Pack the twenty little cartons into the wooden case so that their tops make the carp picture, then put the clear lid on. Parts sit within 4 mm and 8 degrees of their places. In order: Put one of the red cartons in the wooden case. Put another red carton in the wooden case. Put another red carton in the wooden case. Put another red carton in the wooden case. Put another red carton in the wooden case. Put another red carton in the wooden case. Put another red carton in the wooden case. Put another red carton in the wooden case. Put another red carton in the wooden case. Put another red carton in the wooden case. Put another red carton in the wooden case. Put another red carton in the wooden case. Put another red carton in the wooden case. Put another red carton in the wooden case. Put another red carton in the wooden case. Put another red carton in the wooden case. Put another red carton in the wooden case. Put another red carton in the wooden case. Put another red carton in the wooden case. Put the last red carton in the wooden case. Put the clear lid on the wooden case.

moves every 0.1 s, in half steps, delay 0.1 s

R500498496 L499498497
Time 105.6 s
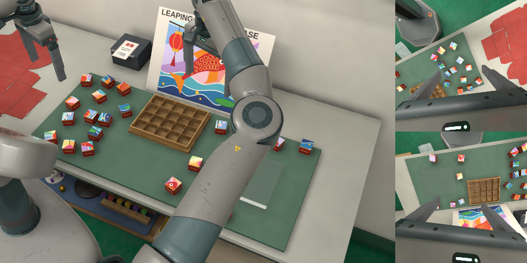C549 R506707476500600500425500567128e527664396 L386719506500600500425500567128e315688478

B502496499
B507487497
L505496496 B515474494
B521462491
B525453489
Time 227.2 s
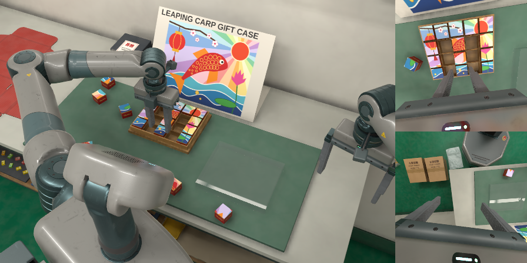C549 R588721400500600500422500562128e613671321 L467765489500600500592500460048e381699479

L410472566500446500500
L388484582500434500500
L373492594500426500500
L365496599500420500505
L362496602502418501500
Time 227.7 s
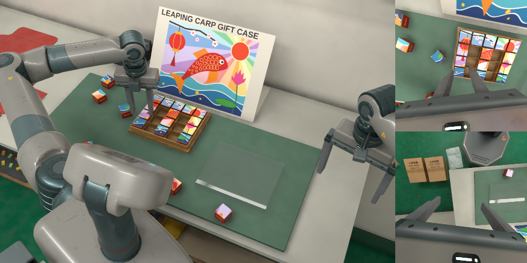C549 R588721400500600500422500562128e613671321 L448761504500600500600500498048e367696471

L361498604502418501500
L364504601502420501497
L372510596502424501500
L388514582502436501500
L410518566502448501500
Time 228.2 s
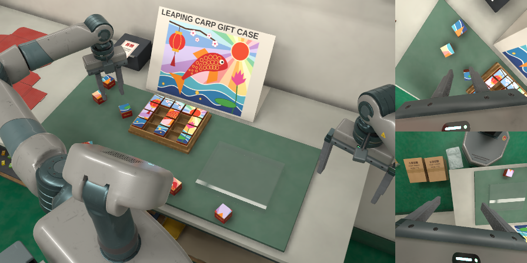C549 R588721400500600500422500562128e613671321 L422762524501600499586500551050e359695465

L437516544502464501500
L461512527502476501500
L480506512
hold
hold
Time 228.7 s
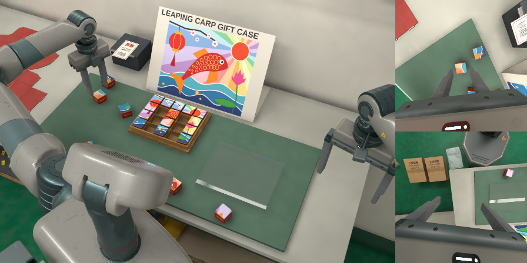C549 R588721400500600500422500562128e613671321 L411765532501600499574500568050e358695465

hold
hold
L501504498
L501512498502498501500
L501524498
L501532498500500500492
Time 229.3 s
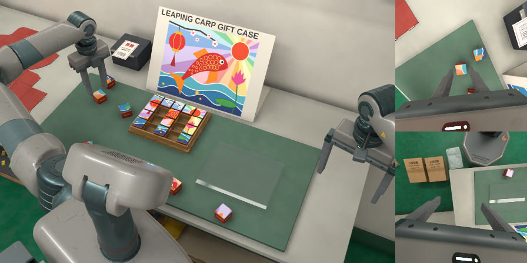C549 R588721400500600500422500562128e613671321 L411767532500600500573500569050e358695465

L499530497500500500500
L499524497
L499514497
hold
hold
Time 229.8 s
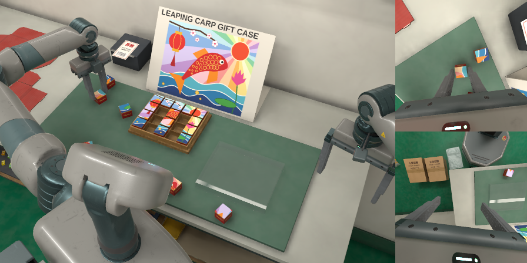C549 R588721400500600500422500562128e613671321 L411772532500600500573500569042e359696465

L501498498500500500490
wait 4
L499496497500500500495
hold
hold
L502488496500498500500
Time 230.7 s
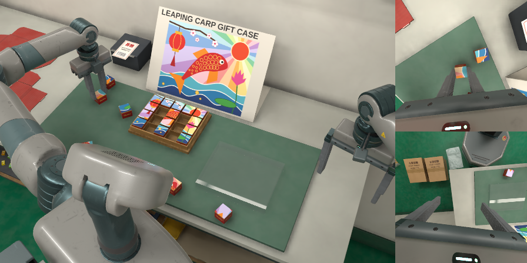C549 R588721400500600500422500562128e613671321 L411772532500600500573500569035e359696465

L505478494500494500500
L515462488502478501500
L530448482502460501500
L549440471500432500500
L565440461500410500500
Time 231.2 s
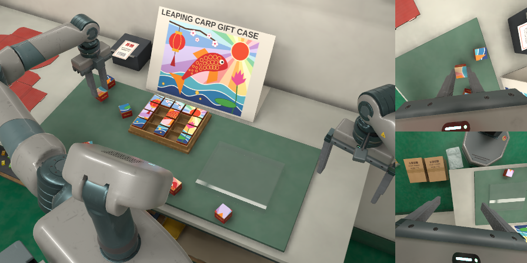C549 R588721400500600500422500562128e613671321 L415765530500600501559500581035e359695465

L578452455498392499500
L581466452498384499500
L585480449498380499500
Re499502506 L585488449500378500500e534500526
L585494449500378500500
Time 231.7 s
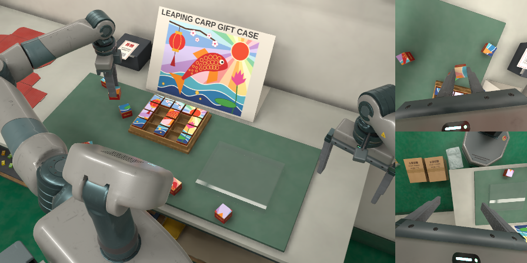C549 R588721400500600500422500562128e613671321 L431759521500600500486500599035e363696469

L587496450500378500500
L585496449498378499500
L587498448498376499500
L585498449499376497500
L587498450501376498500e553504532
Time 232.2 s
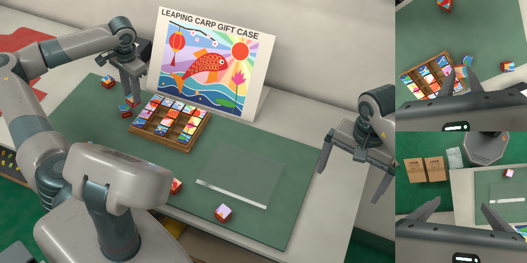C549 R588721400500600500422500562128e613671321 L448759512499600500417499556035e371696474

L587496450501378498500e558504532
L587496448500378500500e559502533
L587498448498376499500
L588498447498374499500
L587500448500374500500
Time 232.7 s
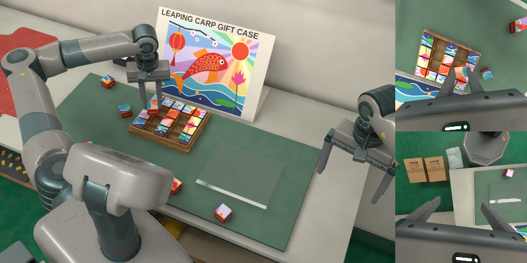C549 R588721400500600500422500562128e613671321 L465759502499600500403499475035e383697480

L587504448501374498500
L581508452501384498500
L569510457501400498500e563504521
L553510467500424500500e548506516
L534508477500450500500e535500511
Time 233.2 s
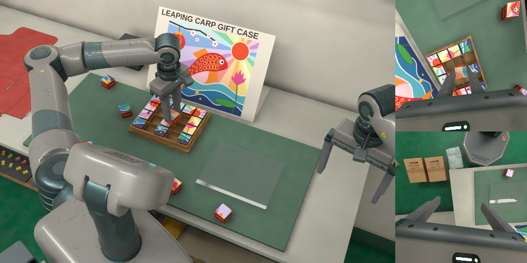C549 R588721400500600500422500562128e613671321 L480761494499600500445500416035e396699485

L519504485500470500500e521502507
Le510504503
L503498495501494498500
hold
hold
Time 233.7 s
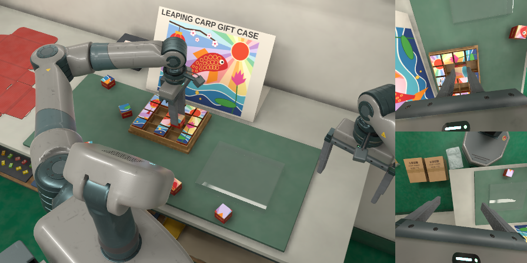C549 R588721400500600500422500562128e613671321 L482762492500600500457500410035e398699485

hold
L501498498
L501506498
L501516498
L501530498
L501540498
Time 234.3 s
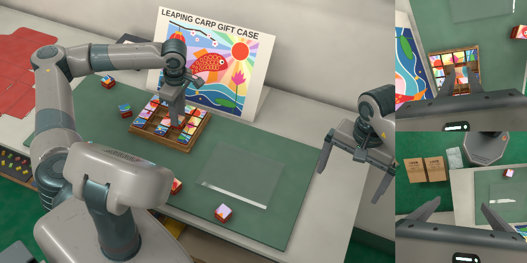C549 R588721400500600500422500562128e613671321 L482764492500600500457500410035e398700485

L499540497
L499534497500500500515
L499520497500500500507
hold
hold
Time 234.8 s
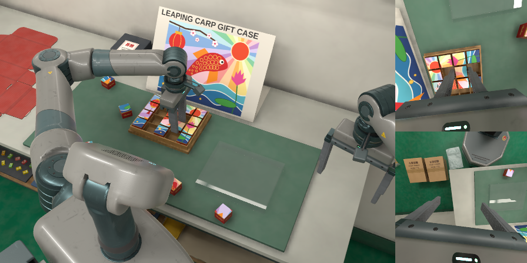C549 R588721400500600500422500562128e613671321 L482770492500600500457500410042e398702485

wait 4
L501488498
L499476497500500500503
L489460494500504500500
L475452492500508500504
L449452485500518500500
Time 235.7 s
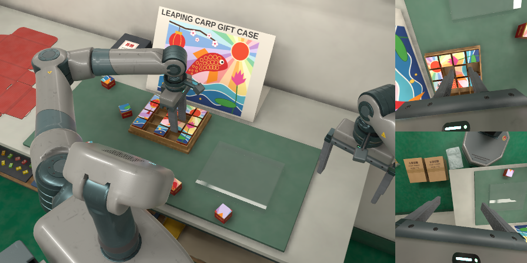C549 R588721400500600500422500562128e613671321 L482767492500600500456500410049e396701485

L422458476500528500500
L387472466500538500500
L362484458500548500500
L342492452500554500500
L332496449499558502504
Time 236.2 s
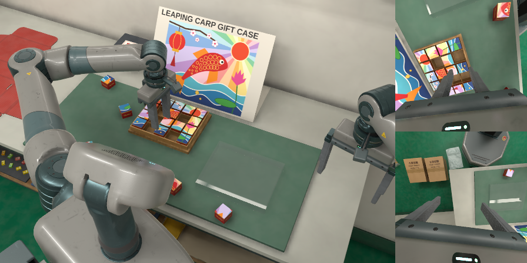C549 R588721400500600500422500562128e613671321 L463761487500600501437501422049e375697476

L327498447499560502500
L327500447499560502497e350472377
L332504449499560502500e361478368
L343510451499556502500
L365516457499548502500
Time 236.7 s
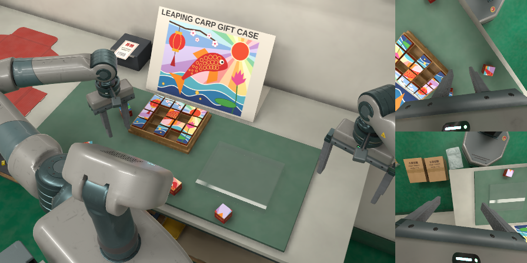C549 R588721400500600500422500562128e613671321 L429761478500600501411501454050e345692451

L390520464499540502500
L423518474499528502500
L452512484499518502500
L475506492
hold
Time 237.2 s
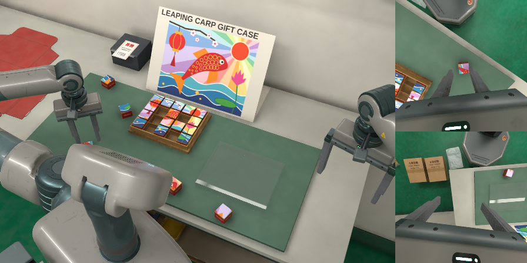C549 R588721400500600500422500562128e613671321 L411765473500600500403500475050e334689436

L495500497
hold
hold
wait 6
L501506498
L501514498501498498500
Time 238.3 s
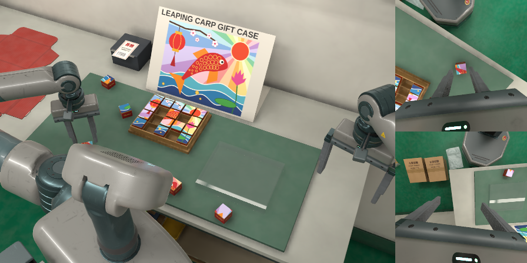C549 R588721400500600500422500562128e613671321 L410765472500600500403500476050e334689436

L501524498
L499532497500498500492
L499530497500500500500
L499524497
L501514498
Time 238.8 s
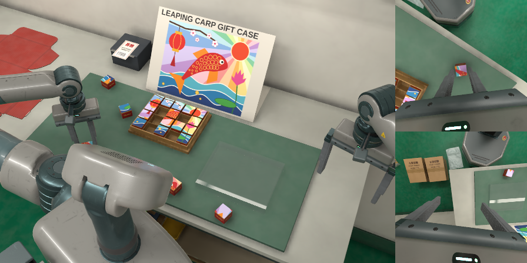C549 R588721400500600500422500562128e613671321 L410771473500600500403500475042e335688437

hold
hold
L499498497500500500490
hold
hold
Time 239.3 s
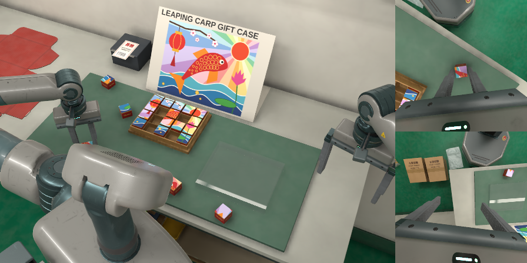C549 R588721400500600500422500562128e613671321 L410772472500600500403500475035e335688437

L501498498
hold
L501498498500500500495
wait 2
L501490498502502501500
L506478501502506501500
L517464506500522500500
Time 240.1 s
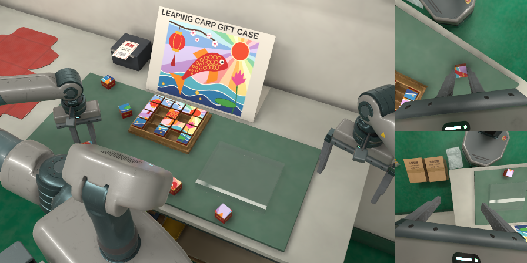C549 R588721400500600500422500562128e613671321 L411771473500600500403500476035e335688437

L533452515500540500500e517510532
L556444527500566500500e535520559
L575444539500590500500
L594452549500614500500
L607466555500628500500
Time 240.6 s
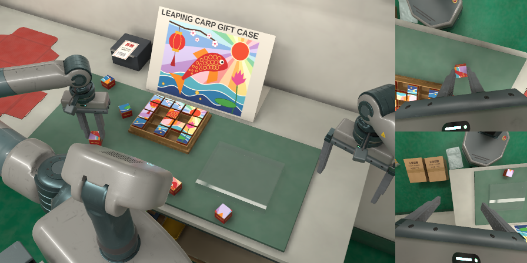C549 R588721400500600500422500562128e613671321 L421762479500600500402500522035e342691448

L614478559500638500500
L616488560502642501500
L617494561503644499500
L618498559503642499500
L615502557501638498500
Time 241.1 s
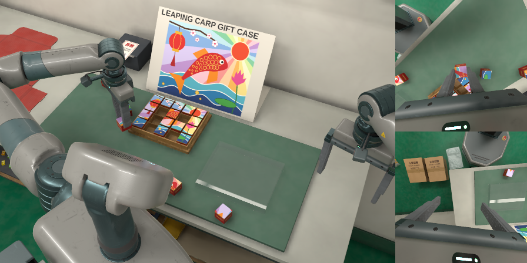C549 R588721400500600500422500562128e613671321 L444759491500600499462500592035e362694468

L609504554501632498500
L592506548503614499500
L576508537503592499500
L552508525503564499500
L533506515503542499500
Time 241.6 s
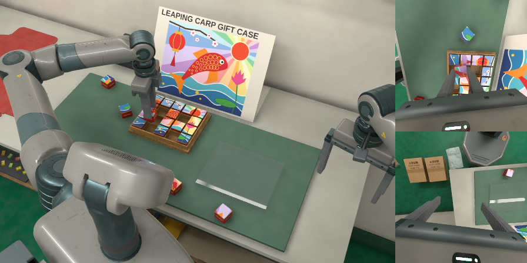C549 R588721400500600500422500562128e613671321 L462761500500600500534500594035e380698479

hold
L508500502
hold
hold
hold
hold
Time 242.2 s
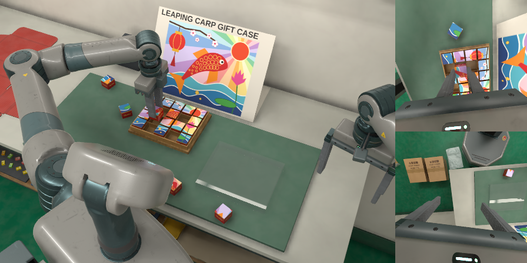C549 R588721400500600500422500562128e613671321 L464762501500600500543500590035e382699480

L499506497
L500516496
L500530496
L499540497
L499540497e504506502
L499534497500500500514
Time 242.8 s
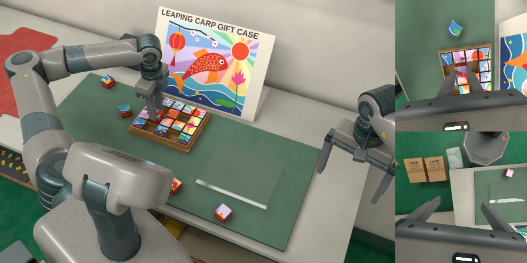C549 R588721400500600500422500562128e613671321 L464767501500600500543500590035e382700479

L501518498500500500507
hold
hold
hold
L499498497
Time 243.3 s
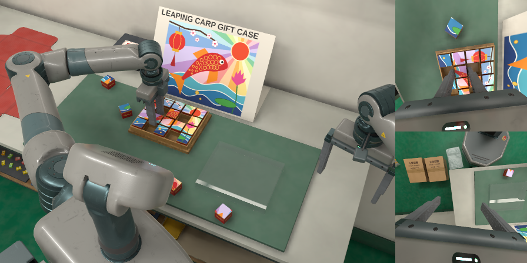C549 R588721400500600500422500562128e613671321 L464771501500600500543500590042e382700480

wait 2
L499490497
L499480497500500500505
L499468497500498500500
L494460499500494500500
L481460506500482500500
L463464515500468500503
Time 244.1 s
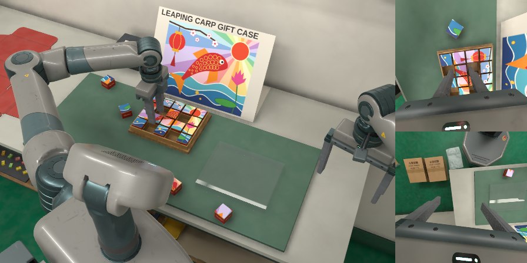C549 R588721400500600500422500562128e613671321 L464766501500600500541500591047e381699479

L439476527500448500500
L419486535500430500500
L401498543500416500500
L395504547500408500500
L404508543500416500500
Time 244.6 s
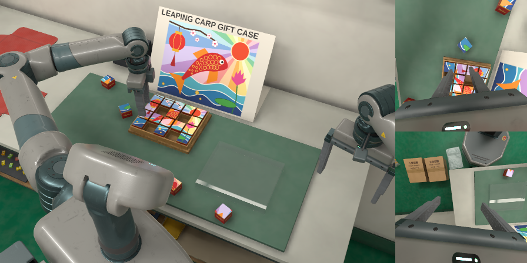C549 R588721400500600500422500562128e613671321 L450763508500600500501500600050e370697473

L419510535500430500500
L442508524502450501500
L463506515502468501500
L481502506
hold
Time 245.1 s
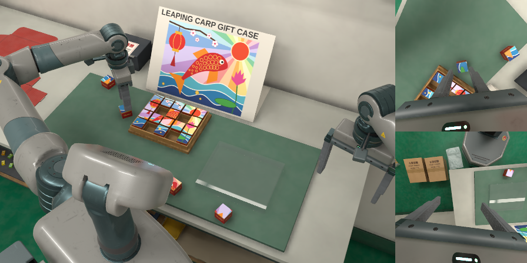C549 R588721400500600500422500562128e613671321 L437765514500600500462500593050e364696469

hold
hold
hold
L499504497
L499512497
L499522497
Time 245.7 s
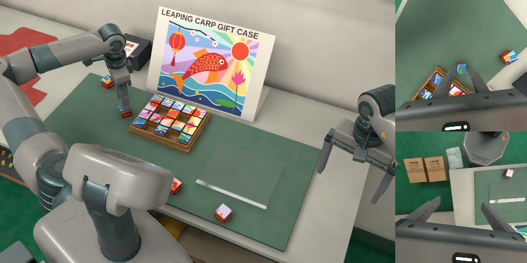C549 R588721400500600500422500562128e613671321 L436766514500600500461500592050e364696469

L499530497500500500492
L499528497
L499524497
hold
hold
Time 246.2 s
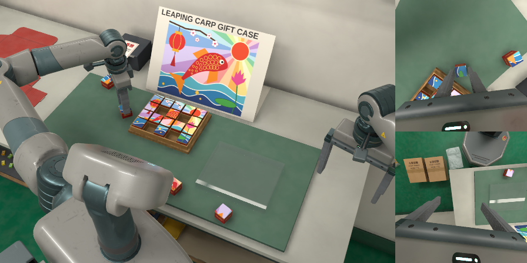C549 R588721400500600500422500562128e613671321 L436771514500600500461500592042e364697469

hold
L501498498500500500490
hold
hold
hold
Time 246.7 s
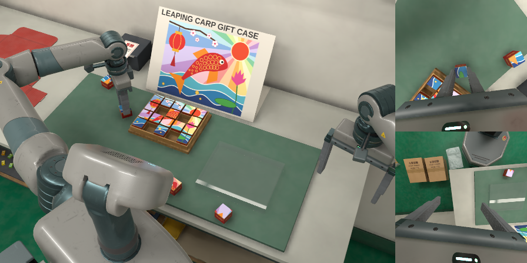C549 R588721400500600500422500562128e613671321 L436772514500600500461500592035e364697469

hold
L499498497500500500495
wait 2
L499488497
L500478496
L503462495501502498500
L508452493501504498500
L521444481500512500500
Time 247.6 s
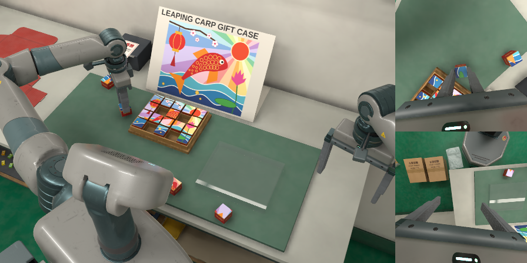C549 R588721400500600500422500562128e613671321 L436768514500600500461500592035e363697469

L541444469500524500500
L567454449501538503500
L589466431502552501500e551500536
L612480414500566500500e567502544
L626490403500574500500
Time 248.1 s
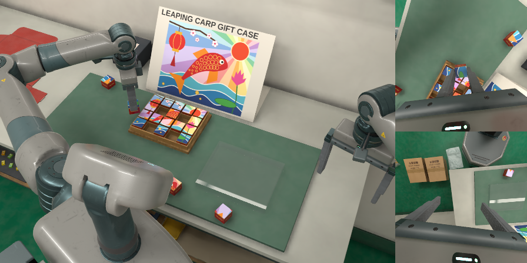C549 R588721400500600500422500562128e613671321 L449760505500600501487499599035e370696473

L631498399498576499500
L627502401498574499500
L610506413498564499500
L590508430500552500500
L562506449500536500500
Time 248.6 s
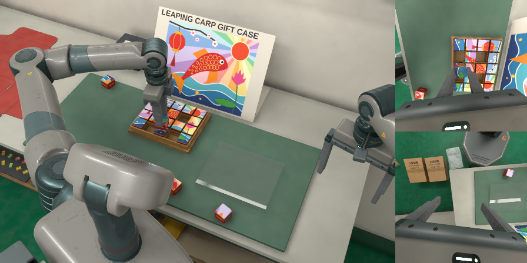C549 R588721400500600500422500562128e613671321 L473760487500600500533500594035e388699482

L539504468500524500500
L519502481
hold
hold
hold
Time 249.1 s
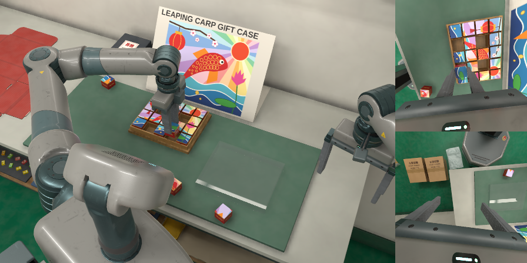C549 R588721400500600500422500562128e613671321 L478761483500600500543500590035e393700484

L501498498
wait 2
L499504497
L499514497
L499526497e502502501
L501536498
L501534498
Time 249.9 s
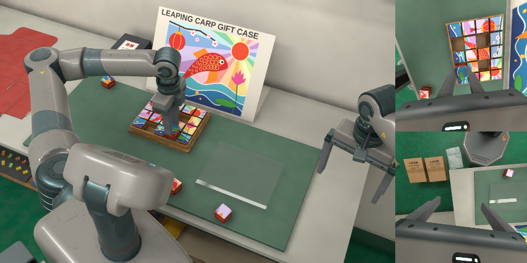C549 R588721400500600500422500562128e613671321 L478764483499600500543500590035e393700484

L501528498501500498514
L499516497501500498507
hold
hold
hold
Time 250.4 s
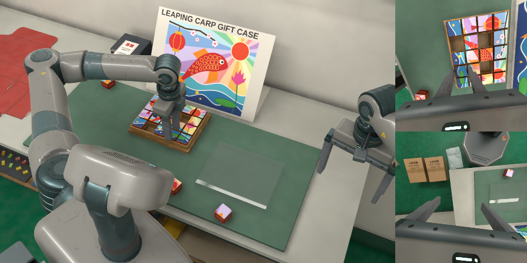C549 R588721400500600500422500562128e613671321 L478769483500600500543500590042e393701484

L501498498
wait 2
L499490497
L500480496500500500503
L504466488
L512456477500502500503
L523458456500504500500
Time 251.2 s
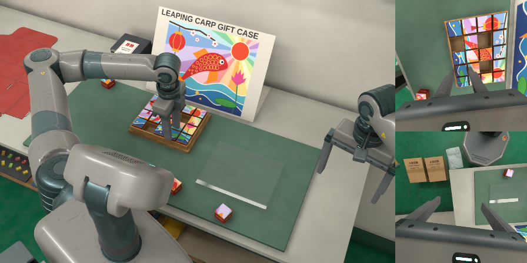C549 R588721400500600500422500562128e613671321 L478766483500600500543500590048e393700484

L537464433500508500500
L549476406499512502500
L562486384500514500500
L571492368500516500500
L575496359500516500505e633504521
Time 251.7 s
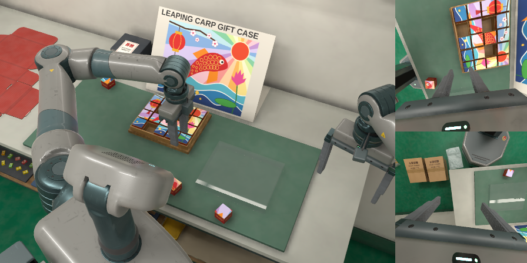C549 R588721400500600500422500562128e613671321 L487761467500600500549500587048e407700488

L577498355500518500500
L577498355499518502497
L575498354497518501500
L575502354497518501500
L573506360498518499500
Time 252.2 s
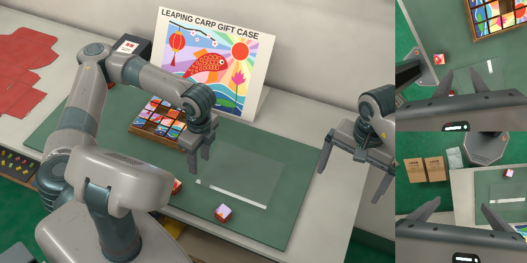C549 R588721400500600500422500562128e613672321 L502760439500600501559500581050e438701489

L569512367498518499500
L560516384498514499500
L547520405498512499500
L532518433
L519514458
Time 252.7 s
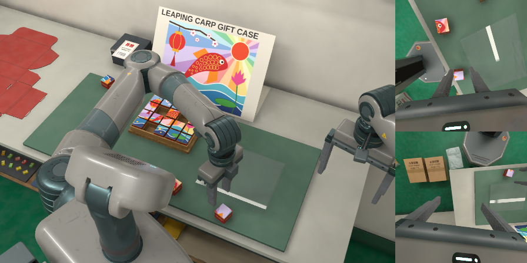C549 R588721400500600500422500562128e613672321 L514763416499600500567500574050e465705482

L509508478
hold
hold
hold
hold
